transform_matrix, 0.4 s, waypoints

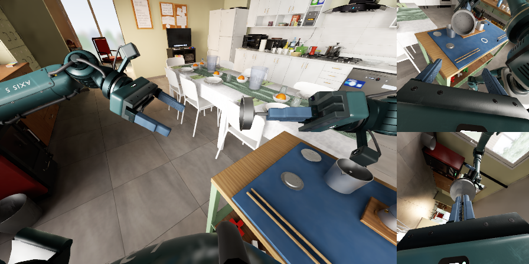R 387 -97 1163, -2 100 -9, -64 6 77, 6. L 371 127 1139, -2 -88 -47, -100 2 -1, 95. Base. Head 11 39. Camera 114 16 1311, 77 15 -62, 19 -98 0
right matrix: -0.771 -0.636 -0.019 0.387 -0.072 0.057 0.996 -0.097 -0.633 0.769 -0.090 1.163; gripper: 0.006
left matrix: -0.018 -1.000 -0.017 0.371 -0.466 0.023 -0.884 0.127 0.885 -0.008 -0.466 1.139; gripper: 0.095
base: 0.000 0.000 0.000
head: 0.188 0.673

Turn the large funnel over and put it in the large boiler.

right matrix: -0.773 -0.634 -0.009 0.385 -0.003 -0.011 1.000 -0.065 -0.634 0.773 0.007 1.168; gripper: 0.000
left matrix: -0.010 -1.000 -0.005 0.387 -0.029 0.005 -1.000 0.055 1.000 -0.010 -0.029 1.163
